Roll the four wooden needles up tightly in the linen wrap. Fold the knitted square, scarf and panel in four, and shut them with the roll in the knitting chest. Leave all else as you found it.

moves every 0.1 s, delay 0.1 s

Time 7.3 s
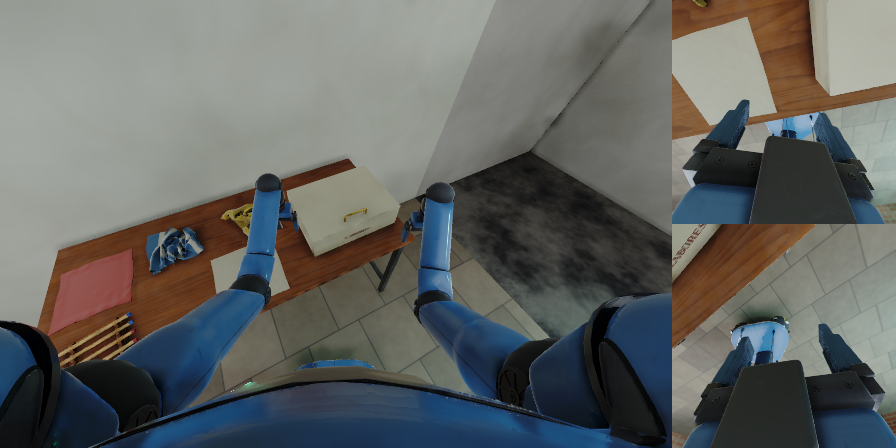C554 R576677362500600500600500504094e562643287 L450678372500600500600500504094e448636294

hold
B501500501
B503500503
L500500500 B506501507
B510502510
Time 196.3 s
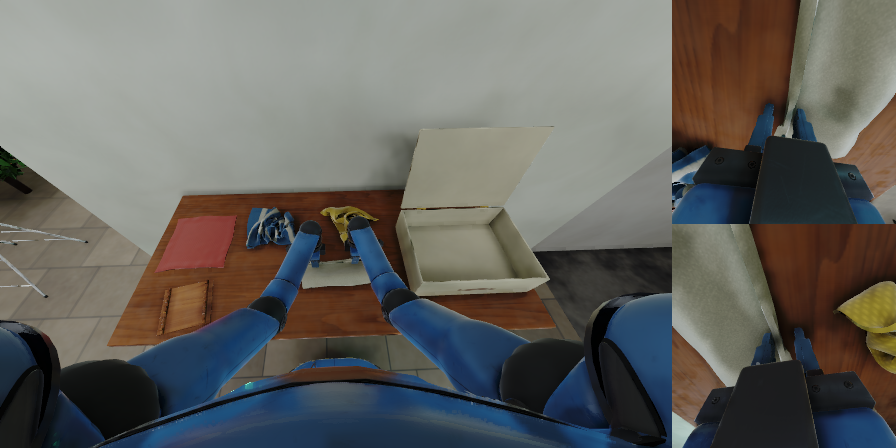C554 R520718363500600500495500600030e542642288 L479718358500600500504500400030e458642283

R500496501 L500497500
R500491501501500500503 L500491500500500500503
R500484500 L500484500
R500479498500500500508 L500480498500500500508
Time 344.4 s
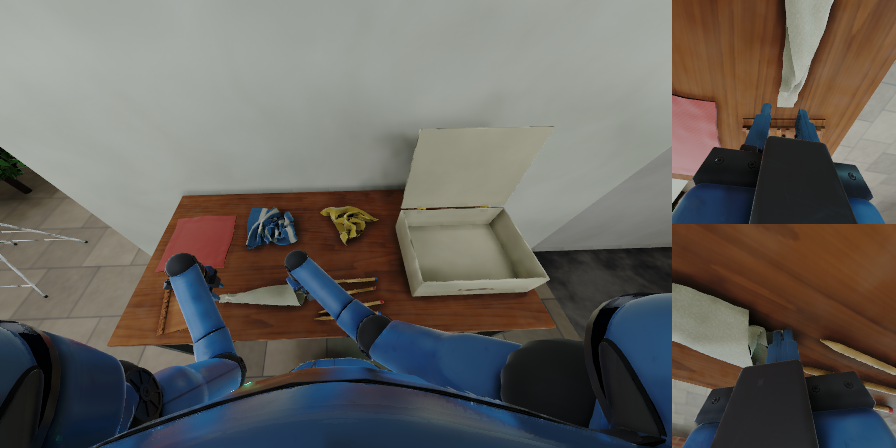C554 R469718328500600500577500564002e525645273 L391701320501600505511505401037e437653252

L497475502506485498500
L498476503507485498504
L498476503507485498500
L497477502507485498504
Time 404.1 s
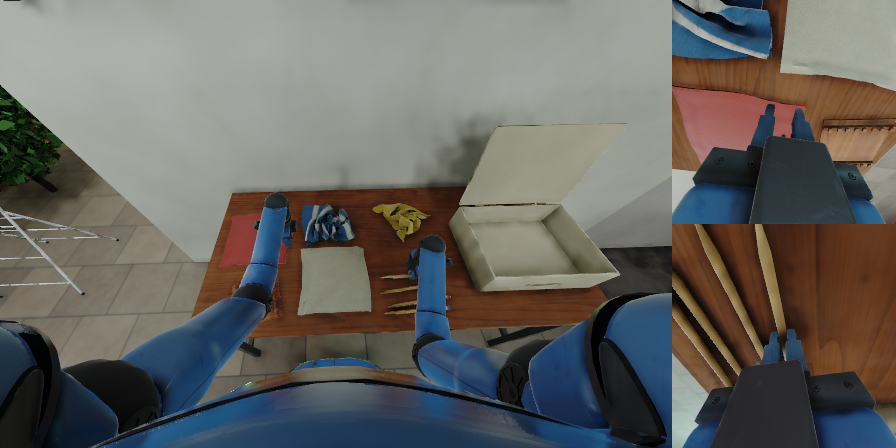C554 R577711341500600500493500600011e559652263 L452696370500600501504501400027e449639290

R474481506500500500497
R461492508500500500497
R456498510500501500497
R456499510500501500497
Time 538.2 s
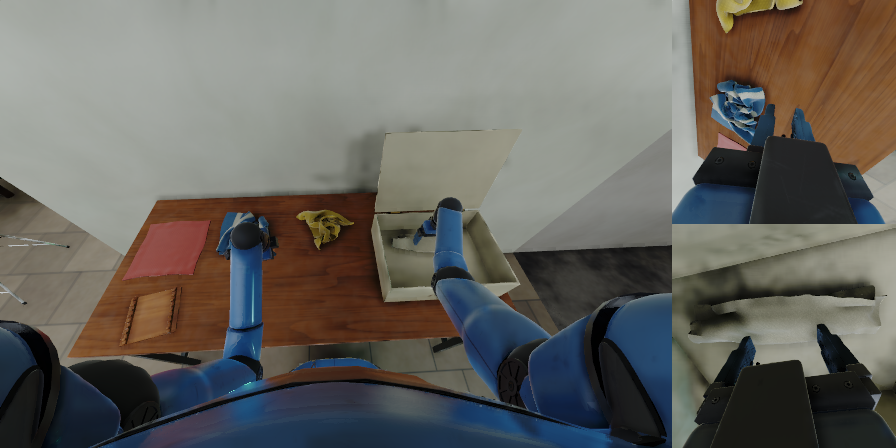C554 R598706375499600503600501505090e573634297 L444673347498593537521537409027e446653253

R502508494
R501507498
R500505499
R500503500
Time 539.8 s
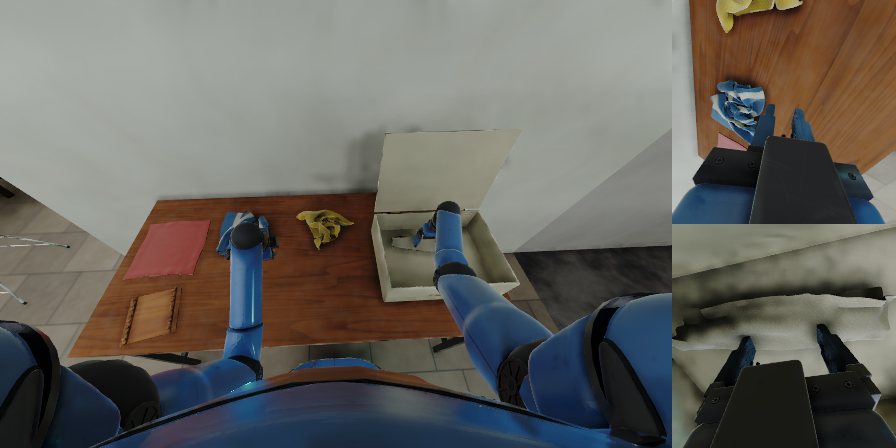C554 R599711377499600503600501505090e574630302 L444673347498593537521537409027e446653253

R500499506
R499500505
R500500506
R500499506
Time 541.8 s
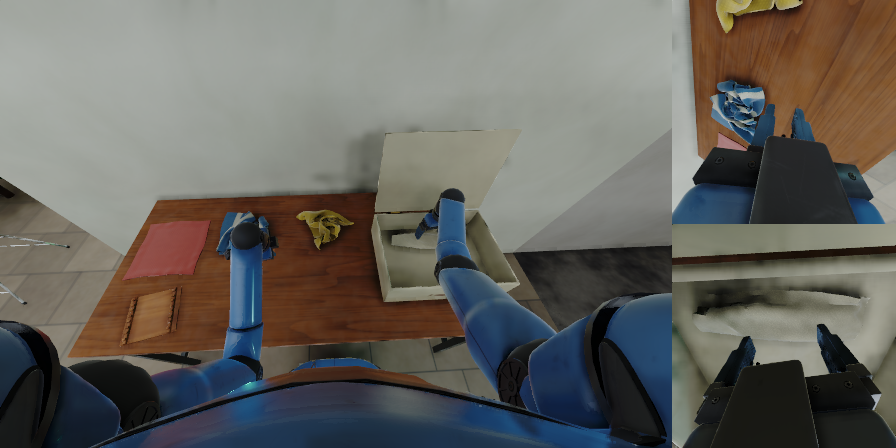C554 R599700381499600504597500525090e575628304 L444673347498593537521537409027e446653253

R502498498500484500500
R501499499500484499500
R501499499500484499503
R501499499500484499500
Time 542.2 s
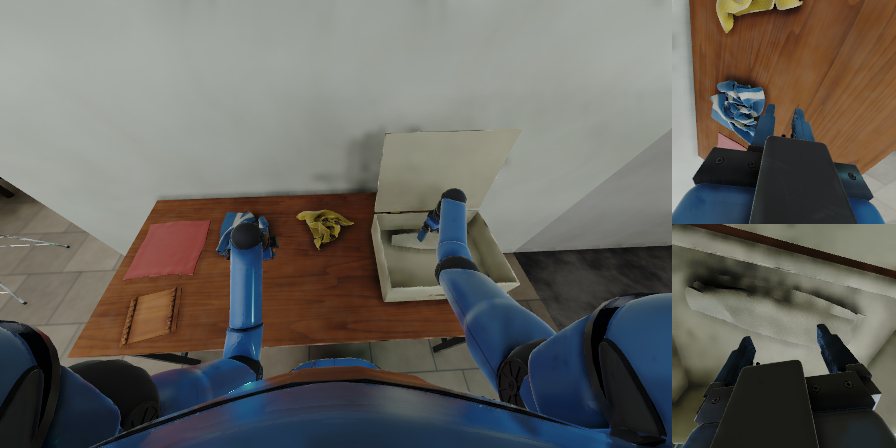C554 R600700381499600503587499549090e575628304 L443673347498593537521537409027e446653253

R501499498500484499500
R501499498500483500500
R502499499501484500500
R502499499501484499500
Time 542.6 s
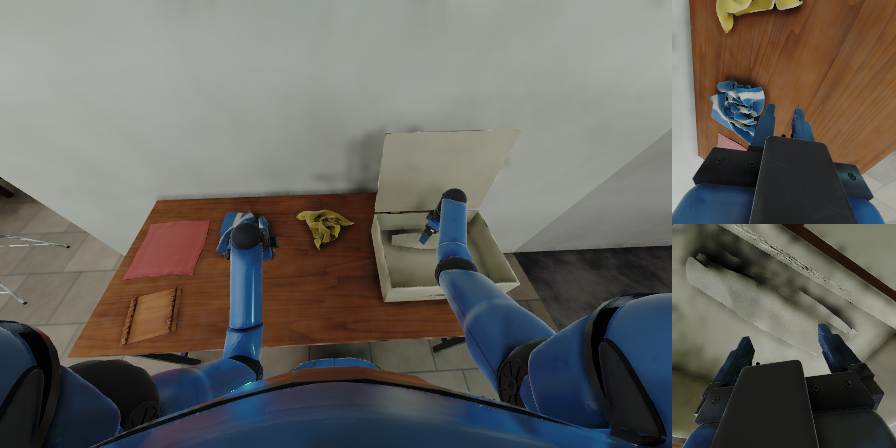C554 R600699380499600503572499569093e575629303 L444673347498593537521537409027e446653253

R501499498500484499500
R501499498500484500500
R501499499500484500500
R501500499500484499500
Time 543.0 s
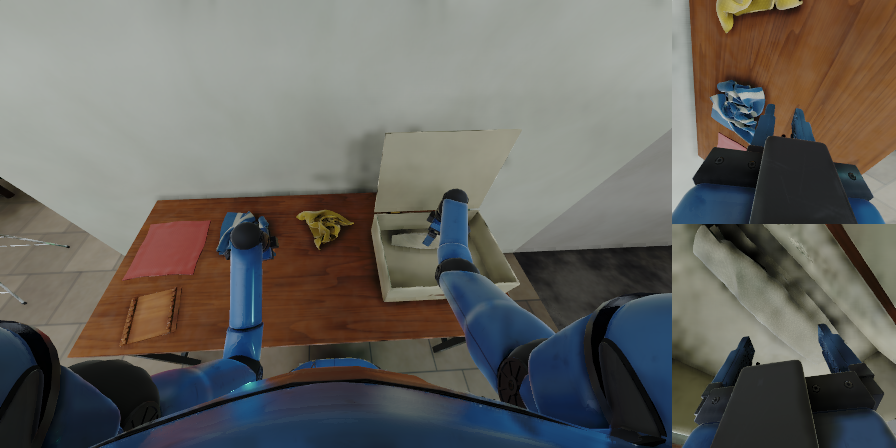C554 R601699380499600504553498585093e575629303 L444673347498593537521537409027e446653253

R501502500500483499500
R500504500499483500500
R500504501499484500500
R500504502499484499500
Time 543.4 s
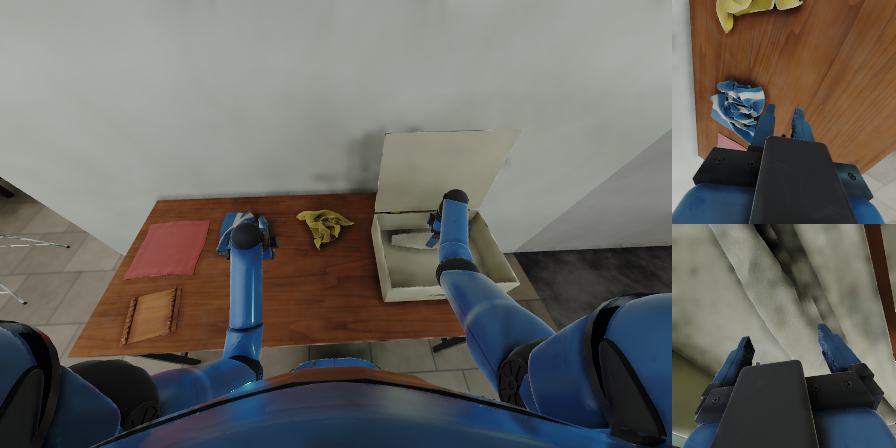C554 R601700380498600502530498595093e576628304 L444673347498593537521537409027e446653253

R500503502499484499500
R500503501499486500500
R500504501499487500500
R500502501500490500500
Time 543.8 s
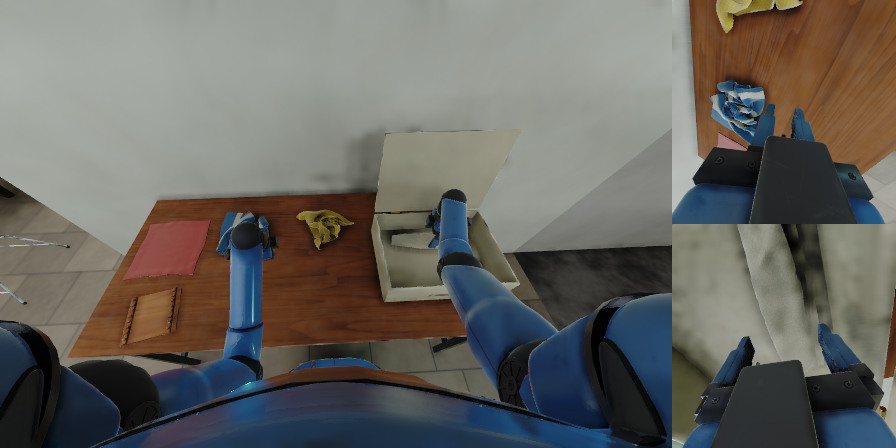C554 R601702380499600500507500600093e576625307 L444673347498593537521537409027e446653253

R499501500500493500500
R500501500500496500500
hold
hold
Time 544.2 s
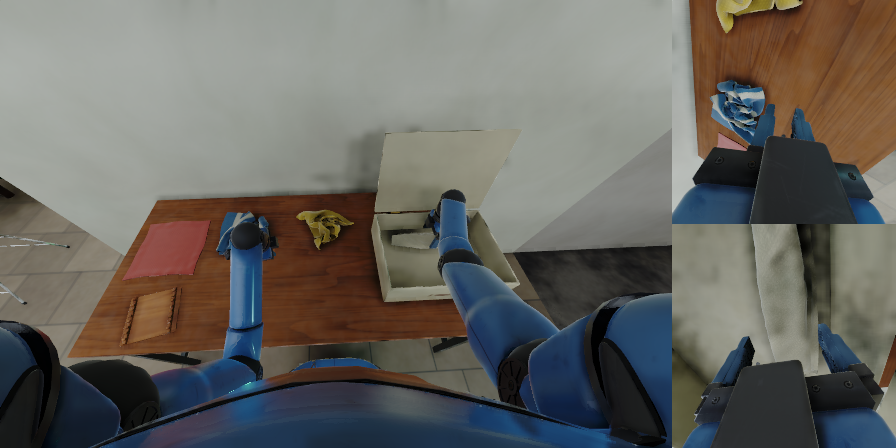C554 R601703381499600500498500600093e576625307 L444673347498593537521537409027e446653253

hold
R499509500500501500500
R498518501500502500500
R498521502500503500500
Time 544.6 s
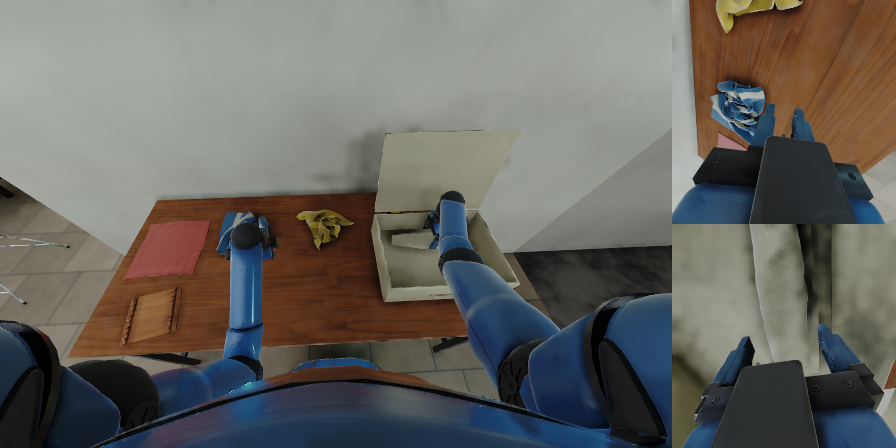C554 R601707381499600500499500600093e577623309 L444673347498593537521537409027e446653253

R498520502
R499513501e506470521
R499506500e505473518
R500503499e502490505
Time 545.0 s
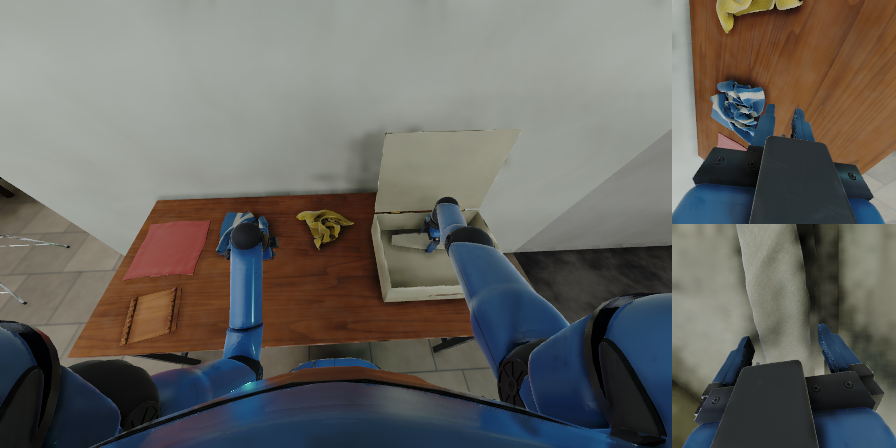C554 R600713381499600500501500600093e579611317 L443673347498593537521537409027e446653253

R500502498e498507496
R500501498500501500500e499505497
Re500496502
hold
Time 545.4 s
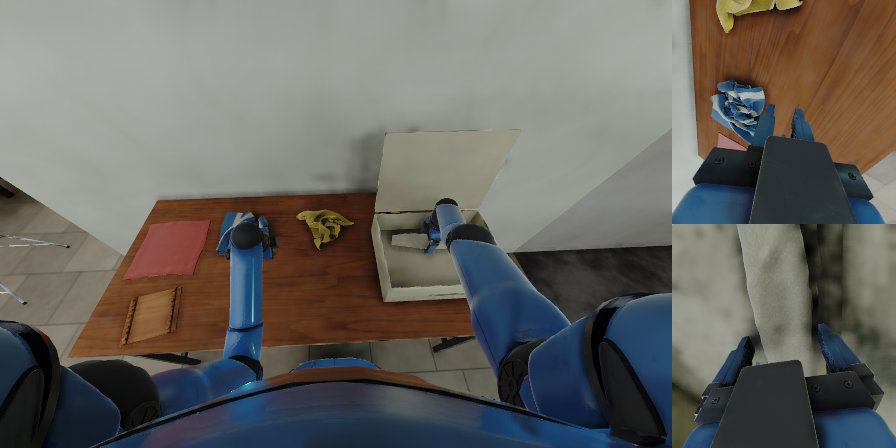C554 R600714381499600500502500600093e579611317 L444673347498593537521537409027e446653254

hold
hold
R500500500500500500493
hold
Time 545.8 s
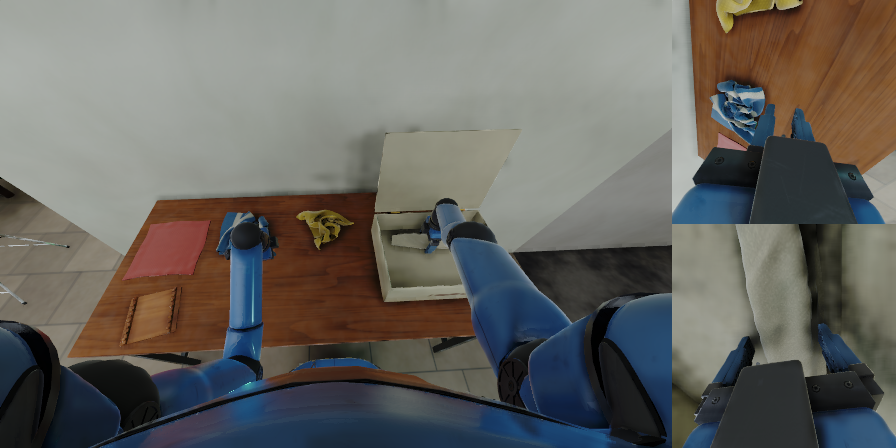C554 R600714381499600500502500600093e579611317 L444673347498593537521537409027e446653253

hold
hold
hold
hold
R500499500500500500492
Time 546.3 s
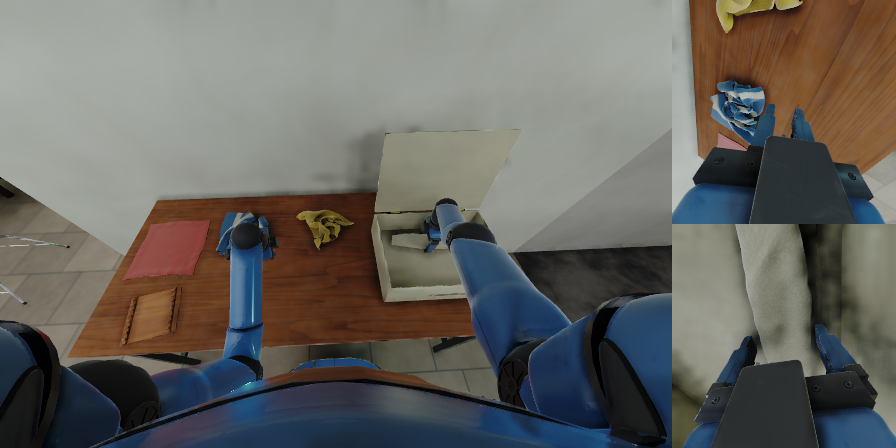C554 R600714381499600500502500600086e579612317 L444673347498593537521537409027e446653253

hold
hold
hold
R500500499500500500494
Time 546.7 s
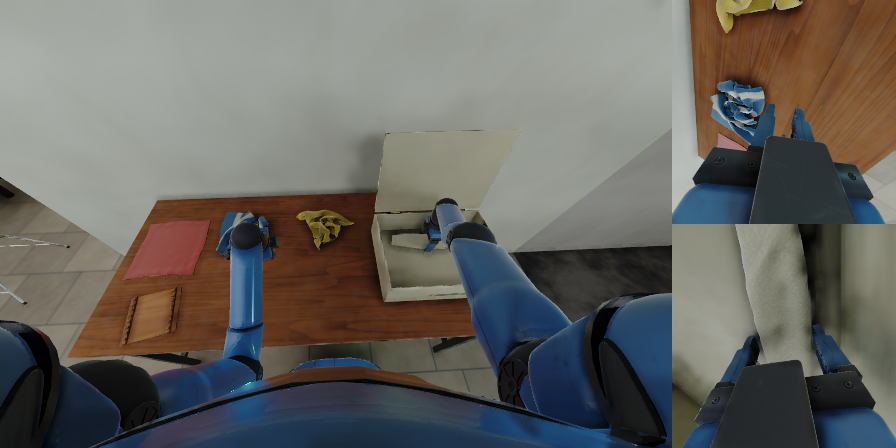C554 R600714381499600500502500600078e579611317 L444673347498593537521537409027e446653253

hold
hold
hold
R500499500500500500495
hold
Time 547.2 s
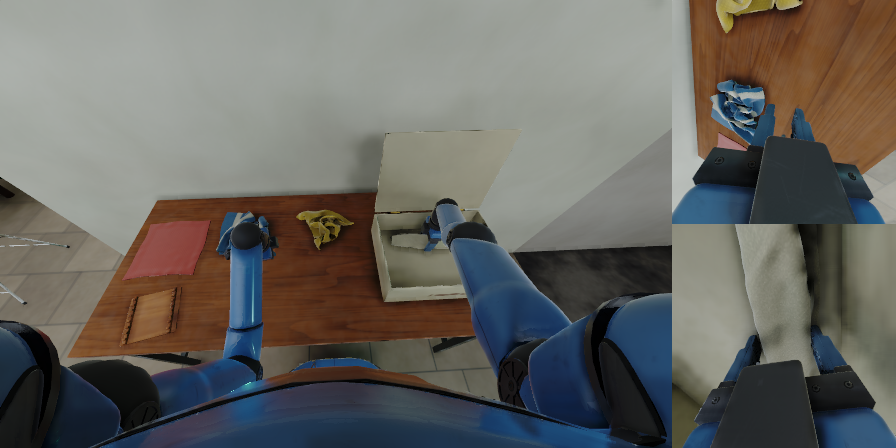C554 R600714381499600500502500600067e579611317 L444673347498593537521537409027e446653253

R500500500500500500494
hold
hold
hold
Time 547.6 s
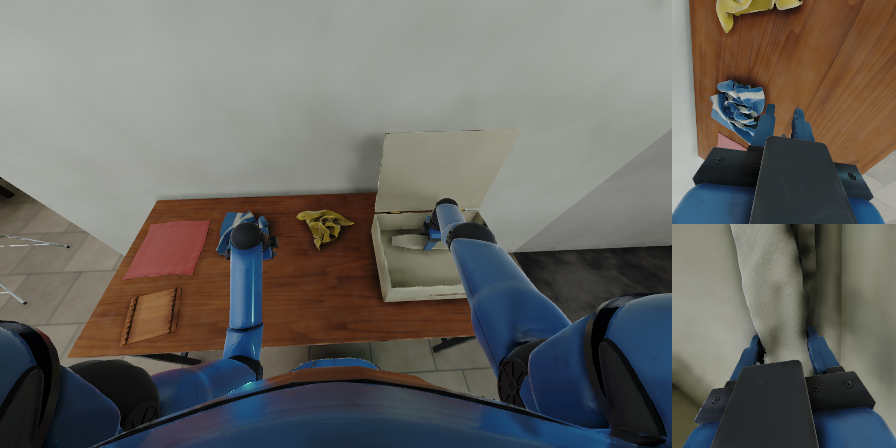C554 R600714381499600500502500600061e579612317 L444673347498593537521537409027e446653253

R500500500500500500497
hold
hold
hold
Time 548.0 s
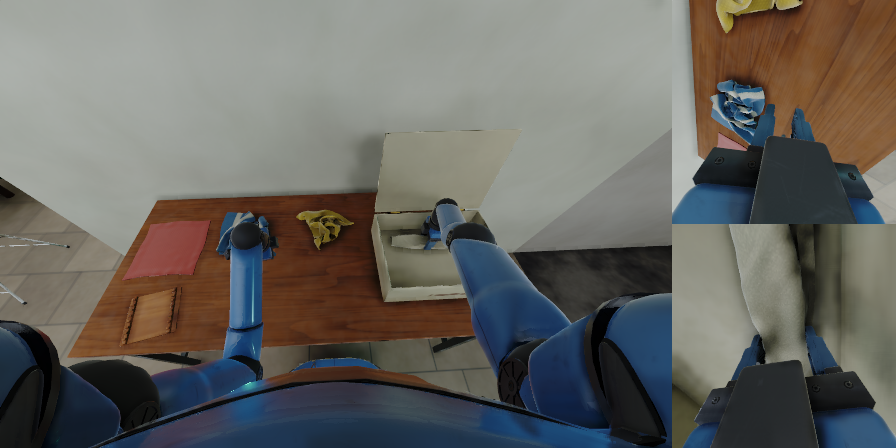C554 R600714381499600500502500600058e579612317 L444673347498593537521537409027e446653253

R500499499500500500495
hold
hold
hold
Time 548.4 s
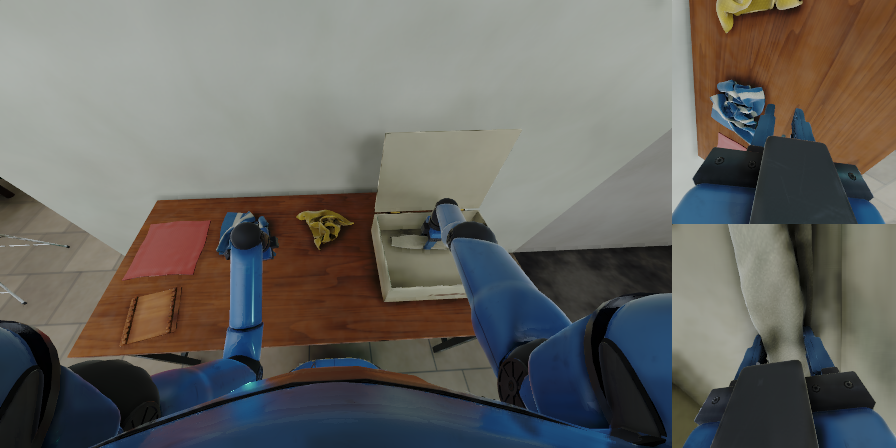C554 R600714381499600500502500600053e579611317 L444673347498593537521537409027e446653253

hold
R499500500500500500497
hold
R500500500
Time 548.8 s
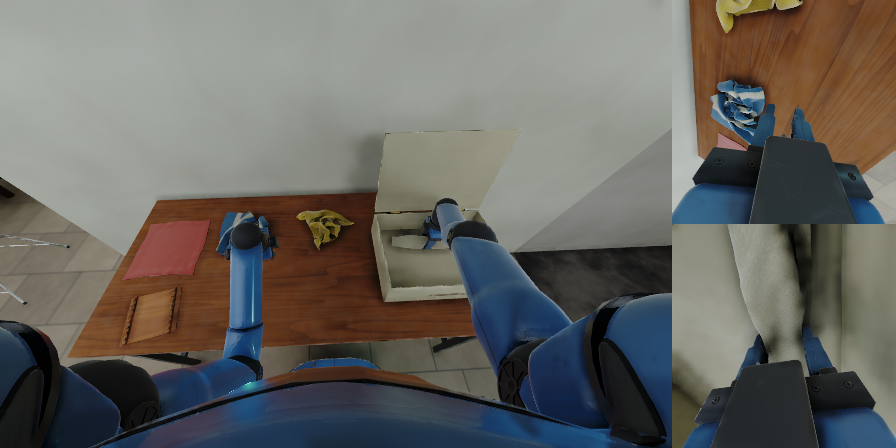C554 R600714381499600500502500600050e579611317 L444673347498593537521537409027e446653253

hold
R500500500500500500495
hold
hold
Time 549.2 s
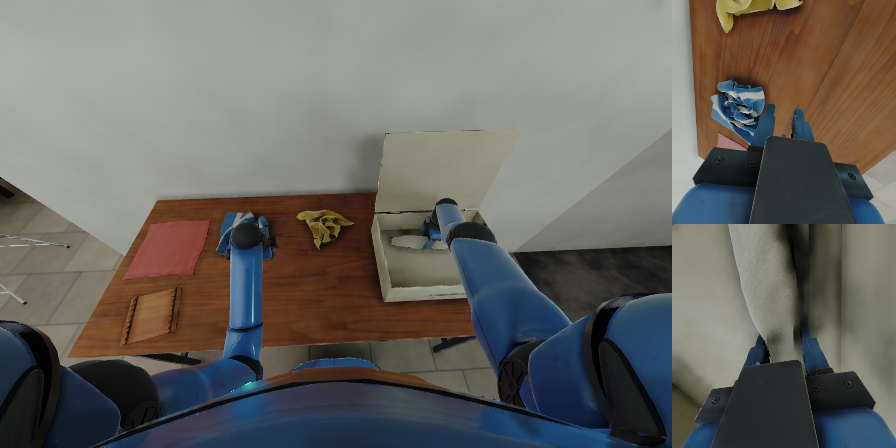C554 R600714381499600500502500600045e579611317 L444673347498593537521537409027e446653253

hold
R500500499500500500496
hold
hold
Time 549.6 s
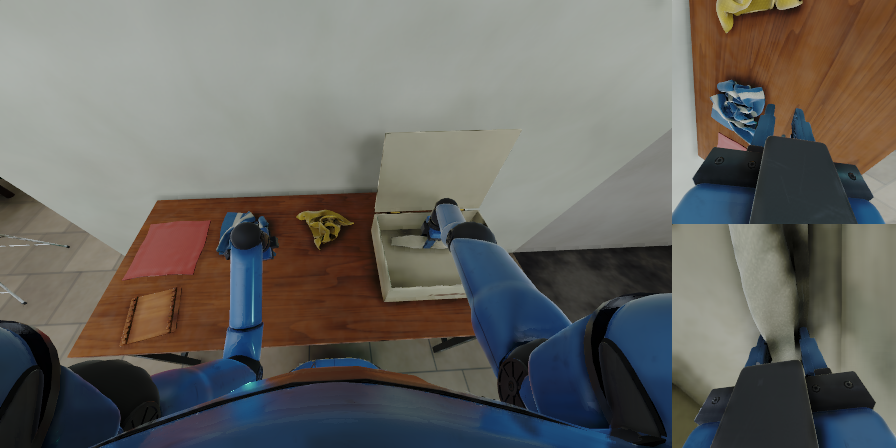C554 R600714381499600500502500600042e579611317 L444673347498593537521537409027e446653253

hold
hold
hold
hold
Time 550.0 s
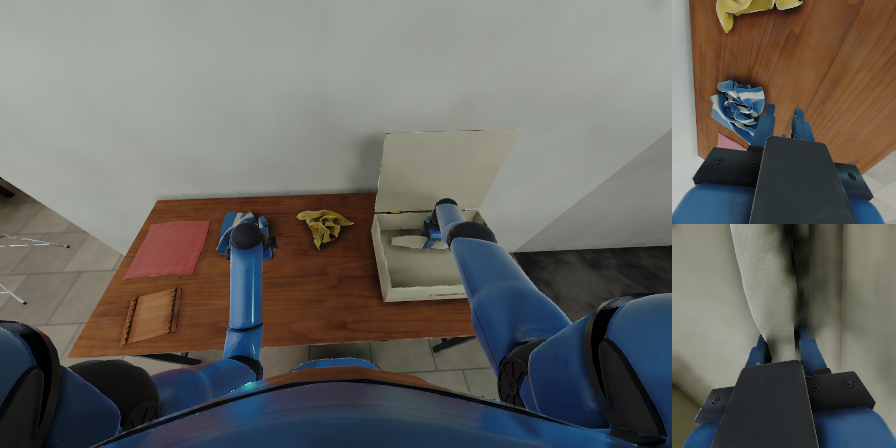C554 R600714381499600500502500600042e579611317 L444673347498593537521537409027e446653253

hold
hold
hold
hold
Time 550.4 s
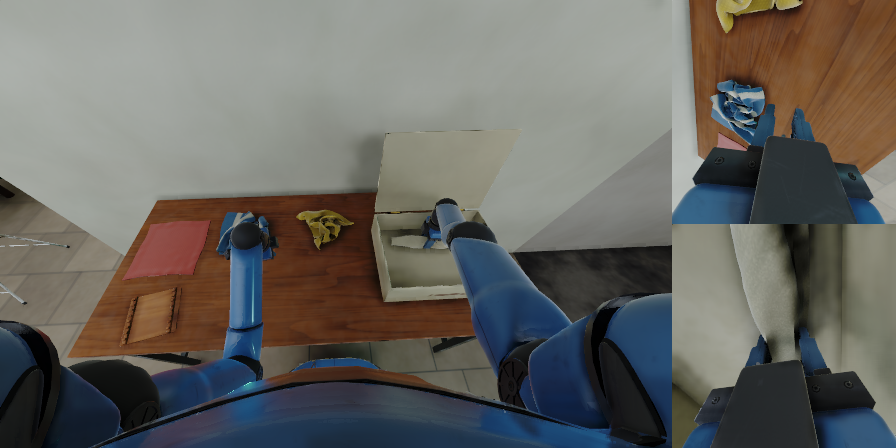C554 R600714381499600500502500600042e579611317 L444673347498593537521537409027e446653253

hold
hold
hold
hold
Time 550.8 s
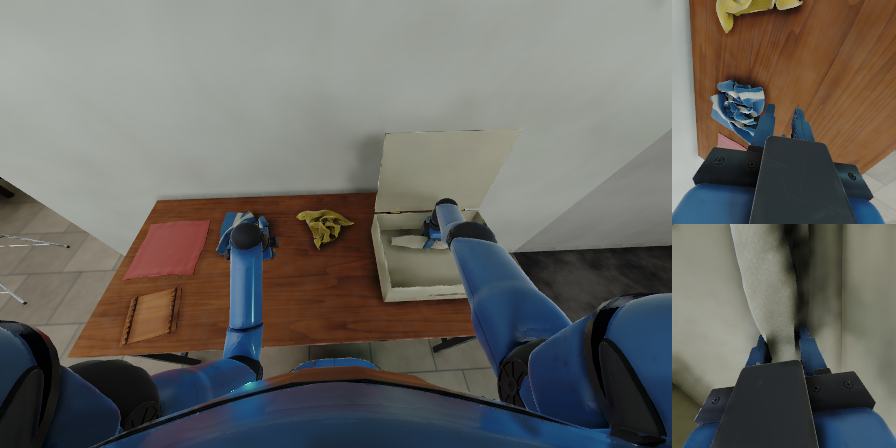C554 R600714381499600500502500600042e579611317 L444673347498593537521537409027e446653253

hold
R500501499e497512493
R500502497500499500500
R500502492
R500501489500499500500
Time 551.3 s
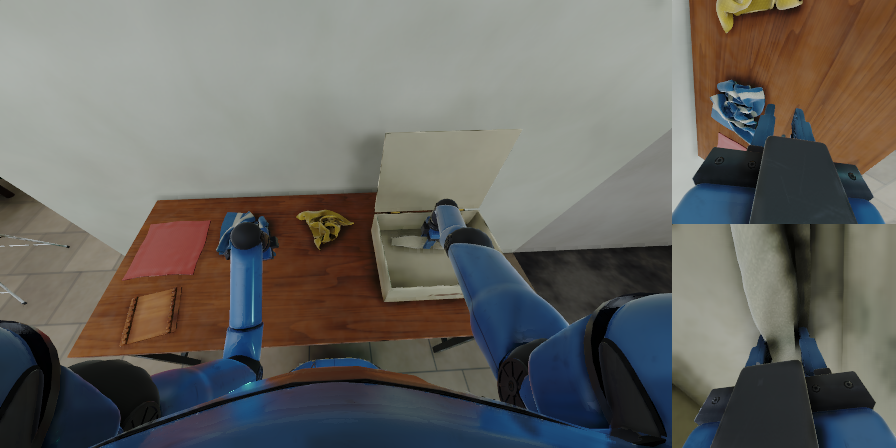C554 R600714380499600500501500600042e578619312 L444673347498593537521537409027e446653253

R500502485500498500500
R500501485500498500500
R500501485500498500500
R500500485500498500500
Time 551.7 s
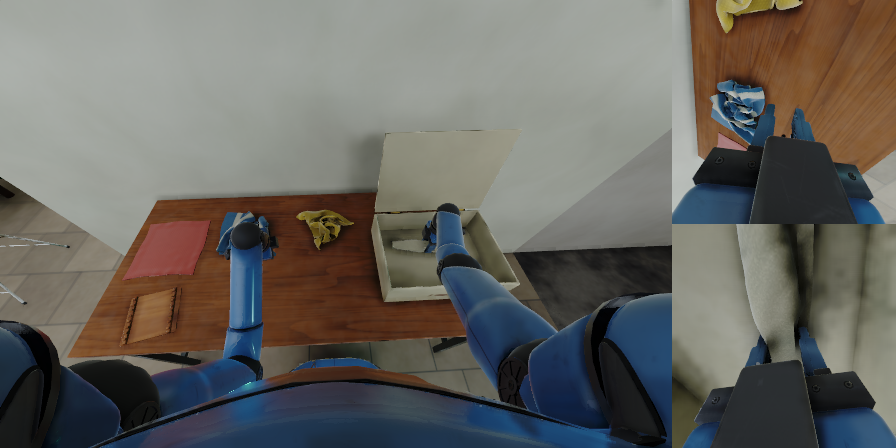C554 R600714375499600500499500600042e576628304 L444673347498593537521537409027e446653253

R500500485500498500500
R500501485
R500501485500498500500
R500500486
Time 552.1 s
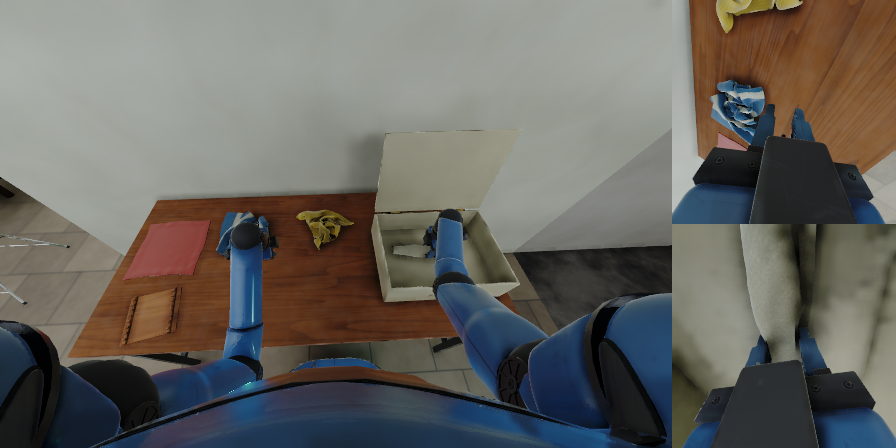C554 R600715368499600501496499600042e573637294 L444673347498593537521537409027e446653253

R501500487499498500500
R501500488
R500500491500499500500
R500501494500499500514
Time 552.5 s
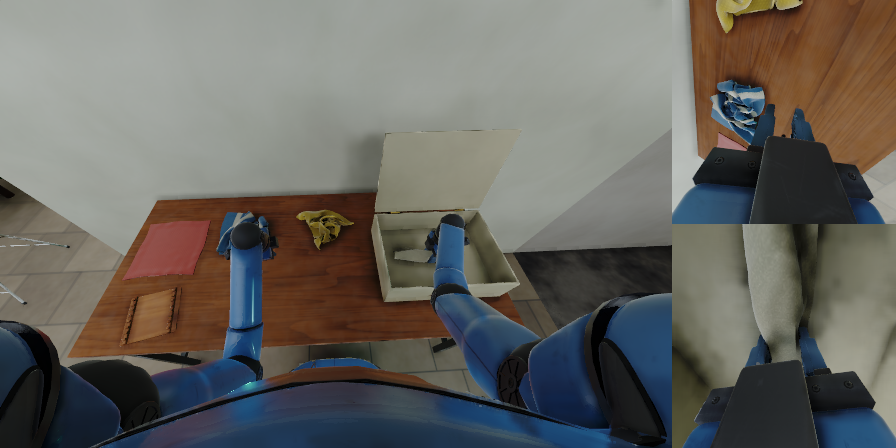C554 R600715363499600500493500600042e572640290 L444673347498593537521537409027e446653253

R500501496
hold
hold
R500500500
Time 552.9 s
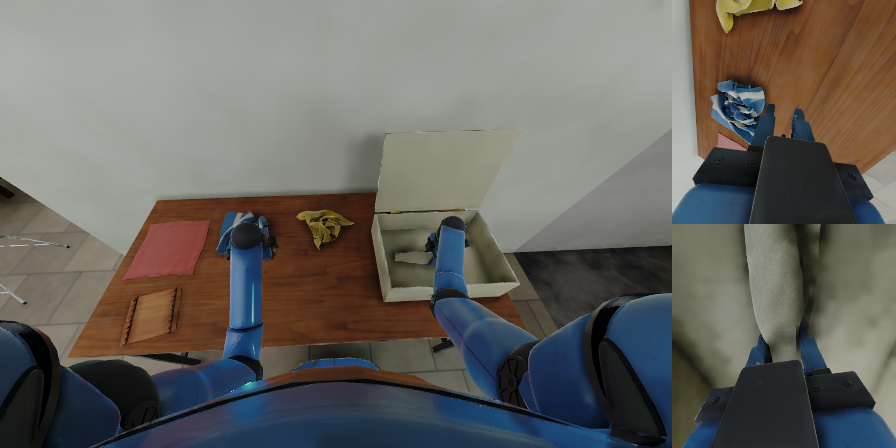C554 R600715361499600500493500600042e572641288 L444673347498593537521537409027e446653253

hold
hold
hold
hold
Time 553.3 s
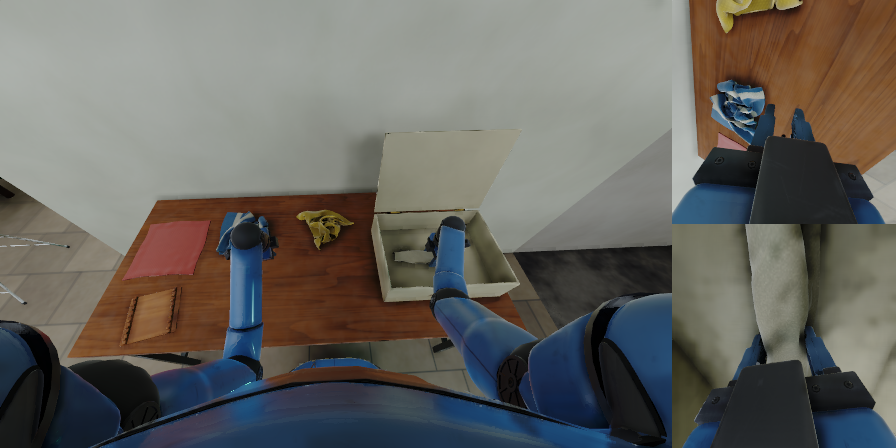C554 R600715361499600500493500600056e572641288 L444673347498593537521537409027e446653253

hold
R500498500
R500494500
R500489500
